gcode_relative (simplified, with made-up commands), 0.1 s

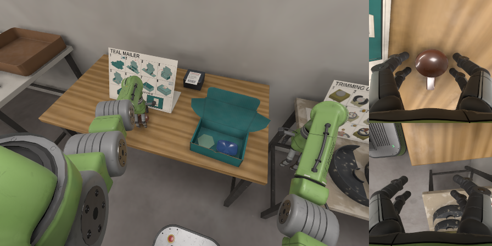R 542 -277 939, 0 0 -100, 100 -6 0, 91, tips 19 -53 147, 18 53 146, -18 53 146, -18 -54 147. L 618 443 798, 3 1 -100, -94 -35 -3, 88, tips 19 53 146, 18 -51 147, -18 -51 147, -18 52 146. Base. Camera 105 24 1584, 57 19 -80, 31 -95 0

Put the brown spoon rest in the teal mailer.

T2 G91 G1 X0.0 Y0.0 Z0.0 A0.0 B0.0 C0.0 S74.3
T2 M100 (thumb) 0.0 -5.8 -0.3
T2 M100 (index) 0.0 6.2 -0.2
T2 M100 (middle) 0.0 6.0 -0.2
T2 M100 (ring) 0.0 -5.4 -0.3
